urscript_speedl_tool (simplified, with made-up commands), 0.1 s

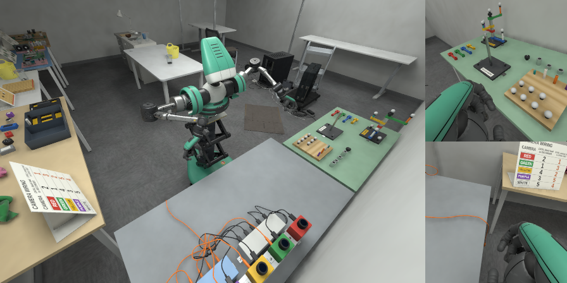R -84 755 673, 24 93 -29, -93 12 -36, 18, tips 17 24 106, 17 70 108, 6 44 74, -10 40 66, -21 39 60. L 632 758 1191, 11 88 -47, -98 1 -21, 14, tips 17 -27 107, 17 -68 108, 6 -43 74, -10 -40 66, -21 -39 59. Base. Camera 1748, 2 68 74, 100 -2 0

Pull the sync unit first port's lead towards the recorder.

right: speedl(in_tool([0.055, 0.125, 0.034, -0.05, 0.10, -0.03]), a=5)
right: rq_move(215)
right: set_thumb([-0.005, 0.036, 0.000])
right: set_index([0.003, -0.028, 0.001])
right: set_middle([0.000, 0.000, 0.000])
right: set_ring([0.000, 0.000, 0.000])
right: set_little([0.000, 0.000, 0.000])
left: speedl(in_tool([0.000, 0.000, 0.000, 0.00, 0.00, 0.00]), a=5)
left: rq_move(219)
left: set_thumb([0.000, 0.000, 0.000])
left: set_index([0.000, 0.000, 0.000])
left: set_middle([0.000, 0.000, 0.000])
left: set_ring([0.000, 0.000, 0.000])
left: set_little([0.000, 0.000, 0.000])
set_base([0.000, 0.000, 0.00])
